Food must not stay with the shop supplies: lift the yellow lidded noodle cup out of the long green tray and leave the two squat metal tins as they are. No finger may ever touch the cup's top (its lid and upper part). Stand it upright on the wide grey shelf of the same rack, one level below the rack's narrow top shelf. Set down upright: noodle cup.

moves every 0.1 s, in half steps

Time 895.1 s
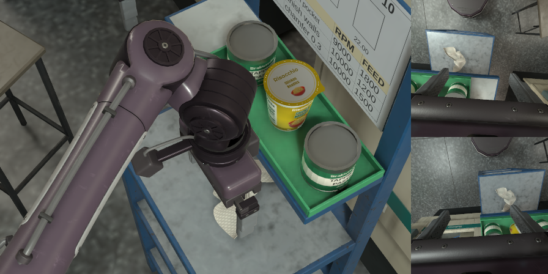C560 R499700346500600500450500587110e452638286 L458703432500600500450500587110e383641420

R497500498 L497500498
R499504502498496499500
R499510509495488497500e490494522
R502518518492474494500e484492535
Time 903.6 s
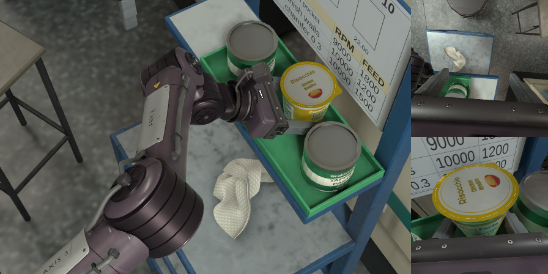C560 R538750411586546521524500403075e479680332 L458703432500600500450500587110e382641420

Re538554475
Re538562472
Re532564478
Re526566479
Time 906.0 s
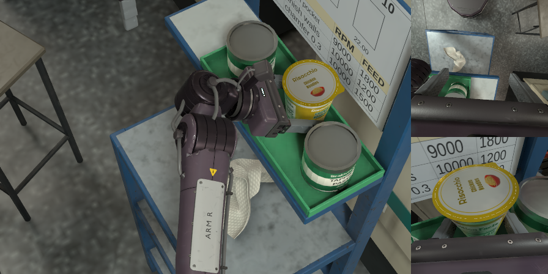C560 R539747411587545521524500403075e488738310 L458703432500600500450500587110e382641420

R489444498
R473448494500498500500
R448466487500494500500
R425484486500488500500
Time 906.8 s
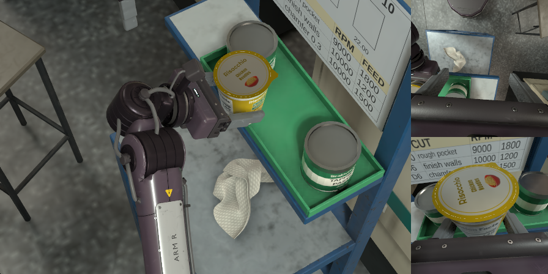C560 R508738409578546542547500412075e482749307 L458703431500600500450500587110e382641420

R388498517500476500500
R398506516500486500500
R414518515500494500500
R431542517
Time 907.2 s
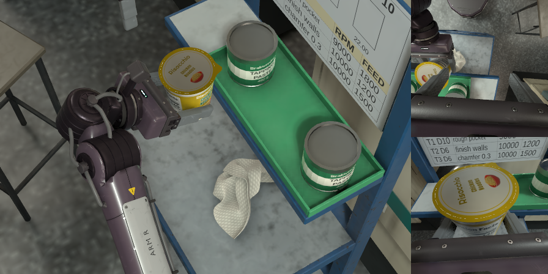C560 R487741413574545549555500417075e480750310 L458703432500600500450500587110e383641420

R451570520
R468588522
R480598523
R486602522
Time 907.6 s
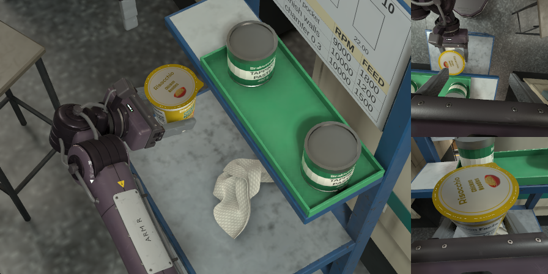C560 R481761419575545549555500416075e483744313 L458703432500600500450500587110e383641420

R488602521
R487600523
R486600522
R486600522
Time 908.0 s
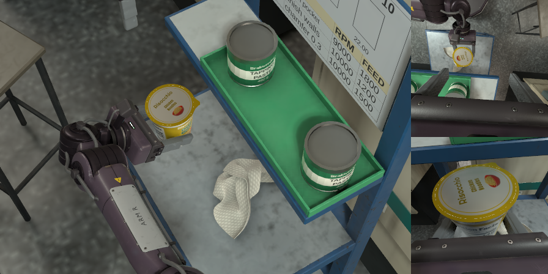C560 R479784424575545549555500416075e483739321 L458703432500600500450500587110e382641420

R487602520
R488602521
R488600521
R487596520e453530538
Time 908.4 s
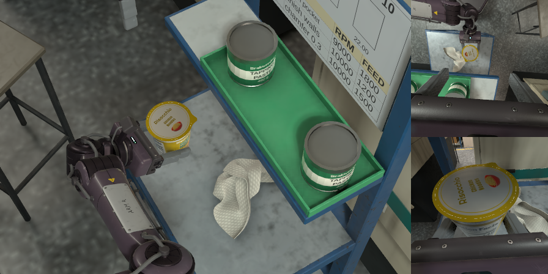C560 R476807430575545549555500416075e476741331 L458703432500600500450500587110e382641420

R485592519
R488576514
R492552509
R493528503
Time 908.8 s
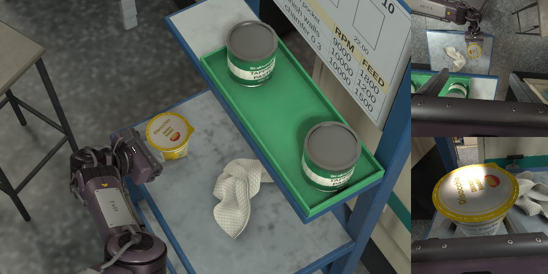C560 R474822433574546549555500417075e466747337 L458703432500600500450500587110e382641420

R496510499
hold
hold
hold
R498508496
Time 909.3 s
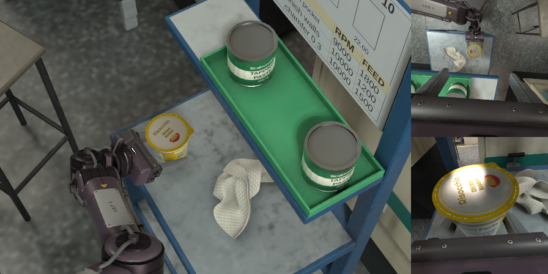C560 R474823434574546549555500417075e465747338 L458703432500600500450500587110e383641420

R499516497
R499518497
R498516496
R498514496
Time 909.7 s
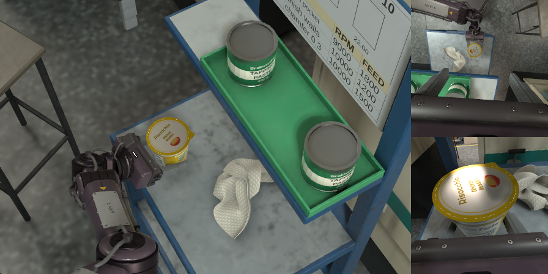C560 R474827434574546549555500417075e462749339 L458703432500600500450500587110e383641420

R499512497
hold
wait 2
R501502496500500500535
hold
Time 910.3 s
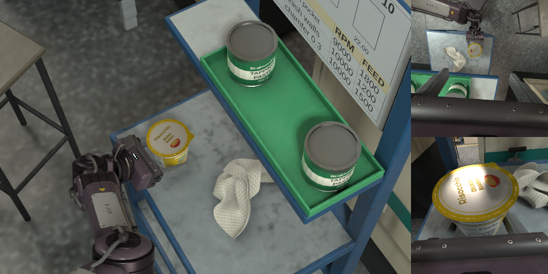C560 R474829434574546549555500417075e461750339 L458703432500600500450500587110e383641420

hold
hold
R499498497
hold
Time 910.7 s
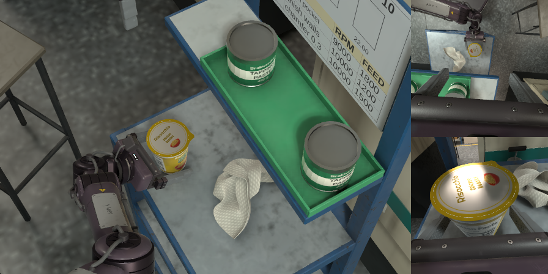C560 R474829433574546549555500417110e461750339 L458703432500600500450500587110e383641420

hold
hold
R494494494
R486490488
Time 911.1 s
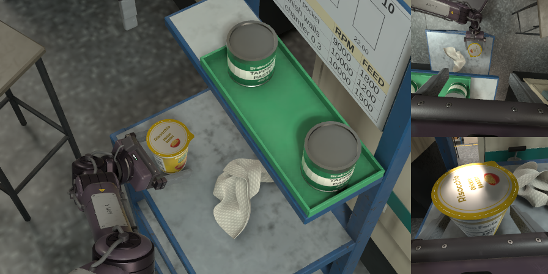C560 R474829433574546549555500417110e461750339 L458703432500600500450500587110e383641420

R473482480
R459474471
R445470464
R433466456
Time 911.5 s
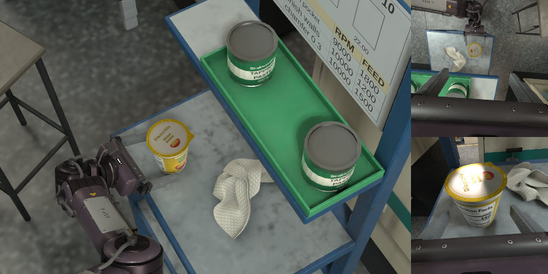C560 R465824428574546549555500417110e465748337 L458703432500600500450500587110e383641420

R432466455
R438470456
R451478465
R465484477
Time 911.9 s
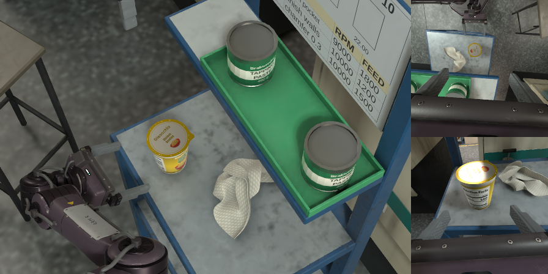C560 R452818419574546549555500417110e467748336 L458703432500600500450500587110e383641420

R478490486
R491496492
hold
R499498497
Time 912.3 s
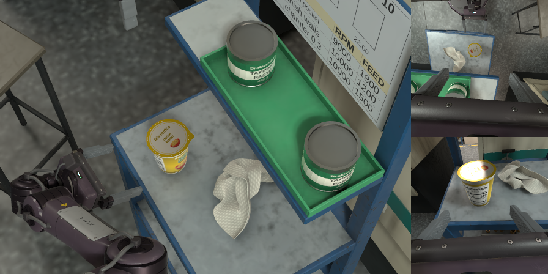C560 R449817417574546549555500417110e466748336 L458703432500600500450500587110e383641420

hold
hold
hold
hold
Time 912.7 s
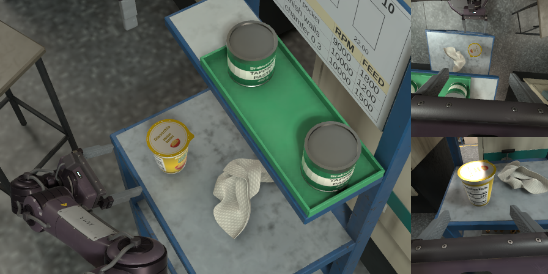C560 R449816417574546549555500417110e466748336 L458703432500600500450500587110e383641420

hold
hold
hold
hold
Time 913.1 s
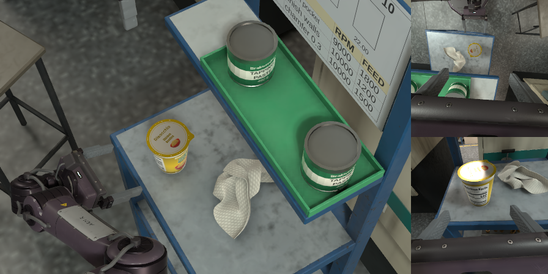C560 R449816417574546549555500417110e466748336 L458703432500600500450500587110e383641420

done
